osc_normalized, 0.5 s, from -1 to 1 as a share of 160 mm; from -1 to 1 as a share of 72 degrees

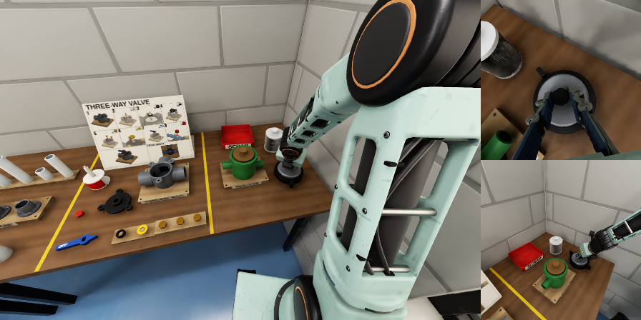R 537 -5 63, 49 -19 -85, -35 -93 0, 30. Camera 0 146 613, 69 9 -71, 13 -99 0

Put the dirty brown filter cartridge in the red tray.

[0.000, 0.000, 0.000, 0.000, 0.000, 0.002, 0.17]
